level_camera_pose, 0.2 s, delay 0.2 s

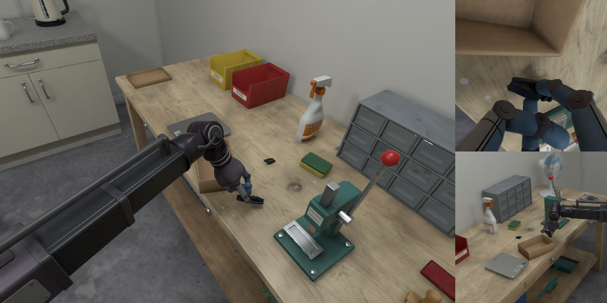R 74 630 510, 47 88 -6, 88 -47 -11, 23, tips 0 29 102, 13 7 149, -13 6 150. Camera 673, 3 67 75, 100 -4 0
R519658377547588494588453489023t500500500i500500500m500500500

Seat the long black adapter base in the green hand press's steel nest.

R527653357550581469569442457019i498500499m503499499
